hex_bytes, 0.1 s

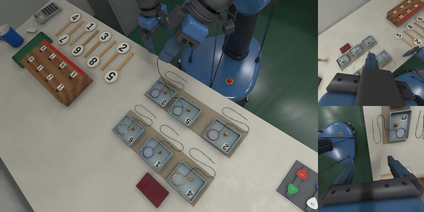R -115 565 526, 1 100 -6, -62 -4 -79, 94. L -65 400 320, -68 71 -20, -5 23 97, 0. Camera 699, -19 89 41, 98 20 0

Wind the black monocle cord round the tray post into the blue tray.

80080080080080080000086B7D084E7FE83C746FF0
